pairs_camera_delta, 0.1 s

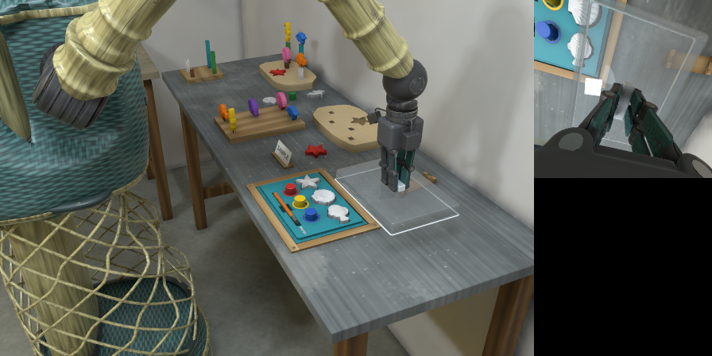R 286 1 1151, 5 86 51, 93 -23 29, 17. Base. Camera 1497, -4 -85 -52

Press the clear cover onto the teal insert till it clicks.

position x=-52 y=-11 z=+12 rotation rx=+0.0 ry=-0.3 rz=+0.4 grip=-6 | base forward=+0 left=+0 turn_left=+0.0
